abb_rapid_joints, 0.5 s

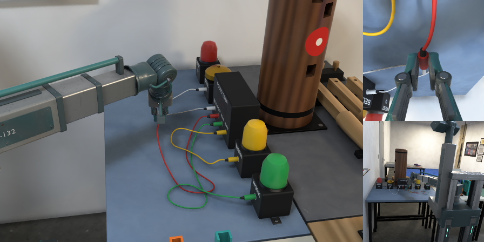R joints -31 89 85 85 21 -75 -59, 598 415 78, 3 42 -91, -100 6 0, 13. Torso joints 606. Base. Camera 470 -718 792, 15 83 -54, 99 -17 1
MoveAbsJ [-30.6,88.9,85.0,85.0,21.0,-75.4,-59.1], vmax, fine, tool0;
g_MoveTo 12.7;
Set_torso [606.1];
Set_base [0.0,0.0,0.0];

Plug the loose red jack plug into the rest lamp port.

MoveAbsJ [-39.4,89.2,116.1,116.2,10.4,-66.4,-25.8], vmax, fine, tool0;
g_MoveTo 0.0;
